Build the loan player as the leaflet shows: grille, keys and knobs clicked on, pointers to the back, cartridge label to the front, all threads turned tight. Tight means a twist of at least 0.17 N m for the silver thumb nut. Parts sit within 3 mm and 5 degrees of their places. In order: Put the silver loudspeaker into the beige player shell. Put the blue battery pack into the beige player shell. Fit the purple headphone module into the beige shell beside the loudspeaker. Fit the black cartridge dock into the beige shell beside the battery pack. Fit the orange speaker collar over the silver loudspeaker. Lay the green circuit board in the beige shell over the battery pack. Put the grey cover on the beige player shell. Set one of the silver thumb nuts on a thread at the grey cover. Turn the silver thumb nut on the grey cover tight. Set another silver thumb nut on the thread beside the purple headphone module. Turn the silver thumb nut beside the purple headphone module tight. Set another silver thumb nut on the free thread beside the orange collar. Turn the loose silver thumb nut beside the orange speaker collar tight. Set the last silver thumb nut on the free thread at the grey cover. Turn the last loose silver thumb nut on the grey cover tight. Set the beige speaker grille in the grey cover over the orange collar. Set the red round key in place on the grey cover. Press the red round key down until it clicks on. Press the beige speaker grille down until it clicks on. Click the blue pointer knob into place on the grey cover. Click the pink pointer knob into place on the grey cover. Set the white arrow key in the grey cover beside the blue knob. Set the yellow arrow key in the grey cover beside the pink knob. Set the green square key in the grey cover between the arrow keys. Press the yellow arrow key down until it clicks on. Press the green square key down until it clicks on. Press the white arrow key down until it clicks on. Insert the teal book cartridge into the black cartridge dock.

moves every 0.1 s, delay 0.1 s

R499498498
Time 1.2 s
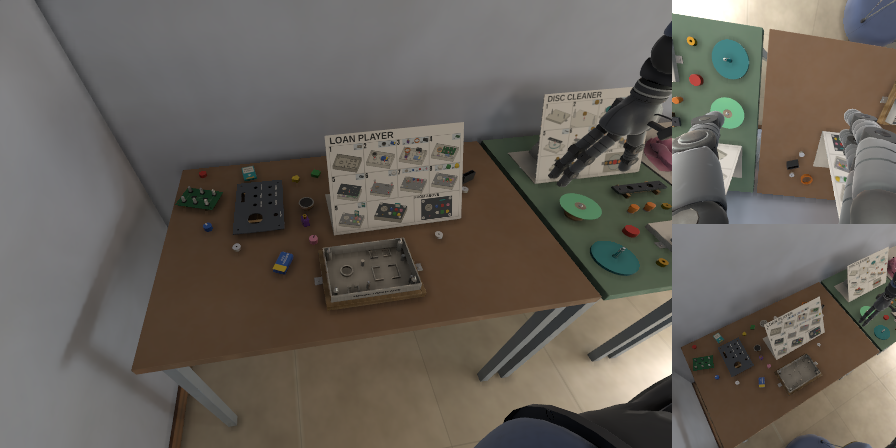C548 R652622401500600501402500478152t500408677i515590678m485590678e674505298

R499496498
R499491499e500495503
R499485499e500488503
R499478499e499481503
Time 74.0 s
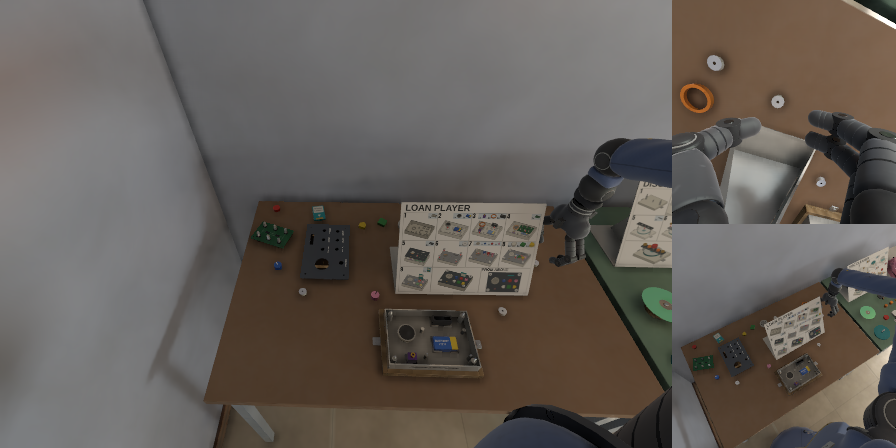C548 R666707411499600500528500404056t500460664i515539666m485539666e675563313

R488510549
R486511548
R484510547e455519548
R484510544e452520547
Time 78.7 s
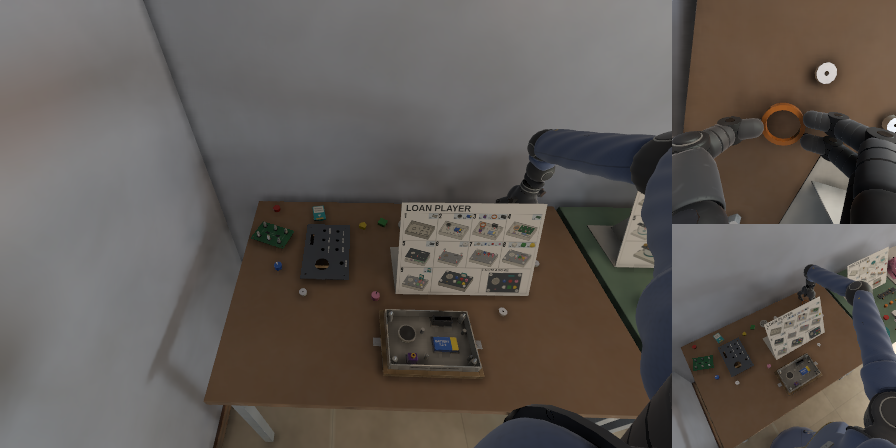C548 R655723449500600501528500404045t500464661i515532661m485532660e639581352

hold
hold
R501497493
R504495487
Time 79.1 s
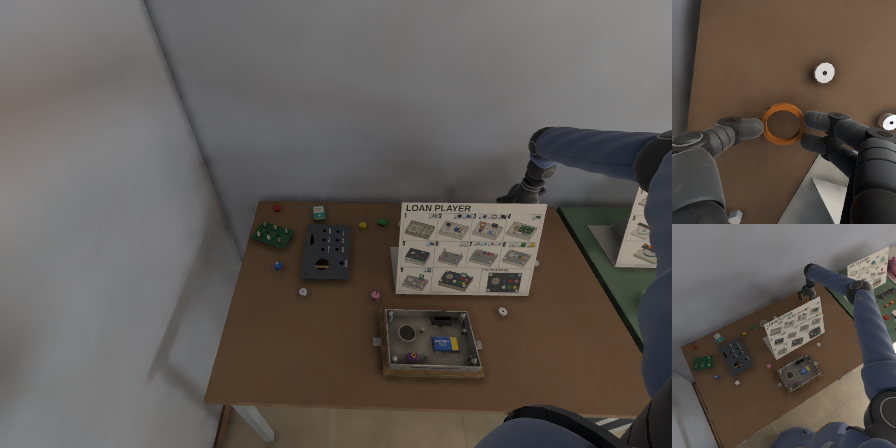C548 R655722449500600500528500404045t500464661i515532661m485532660e639581352

R508492479
R511489471
R515486462
R516484455
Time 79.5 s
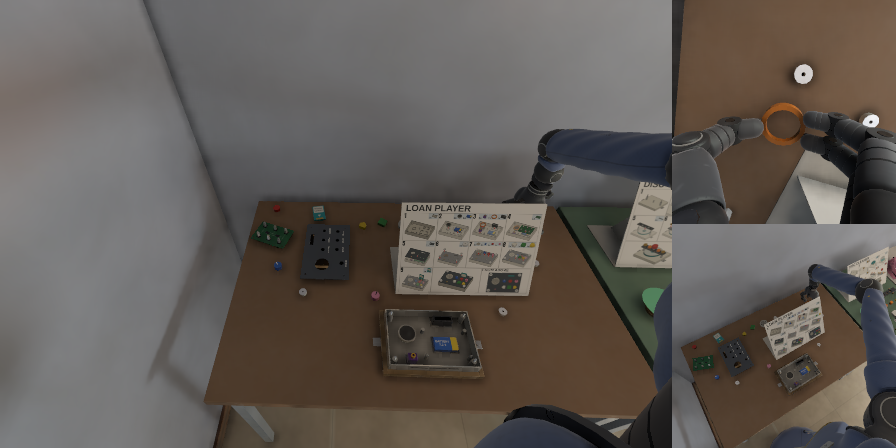C548 R659720442501600501528500404045t500464661i515532661m485532660e649577345

R516483452
R514482452
R511481453499500501500
R509480453
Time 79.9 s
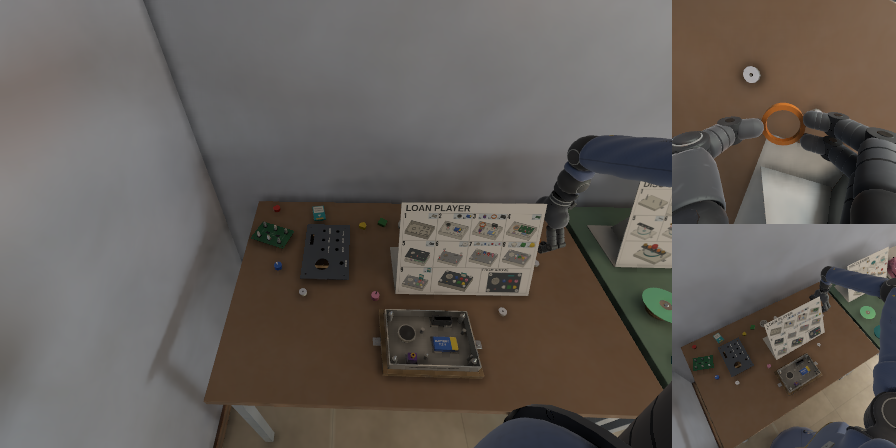C548 R665714426501600501528501404045t500464661i515532661m485532660e666569327

R506480452
R502479452
R496478452
R491477454m500496498
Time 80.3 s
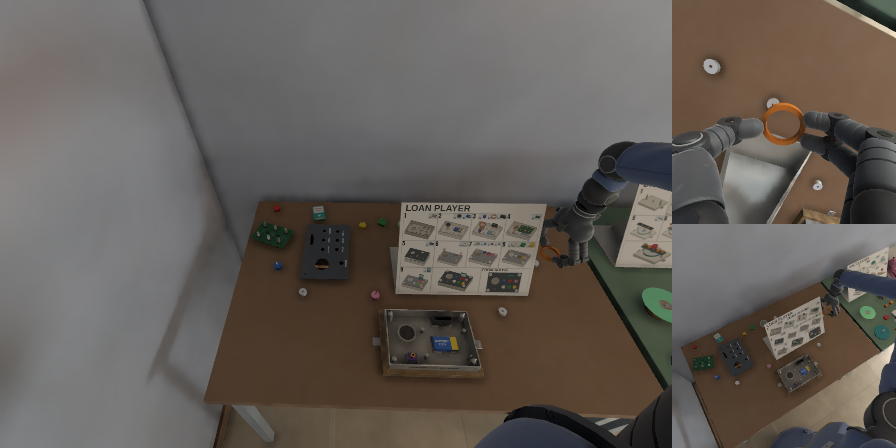C548 R668705404501600501528501404045t500464661i515532661m485532660e678563308

R483477457
R476478460499498501500
R468481464499491501500
R463483468499483501500
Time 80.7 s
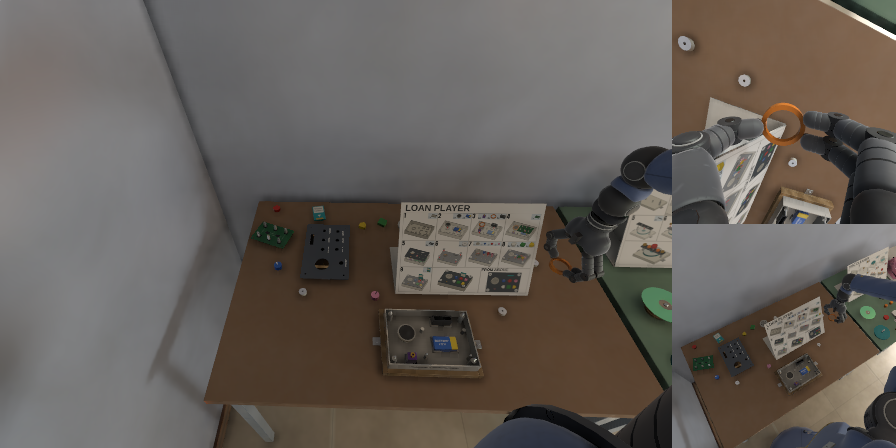C548 R662696386501600502529501404045t500464661i515531661m485532660e686558291

R458486471498479501500
R456488475499479501500
R453492479499479501500
R452494480499478501500
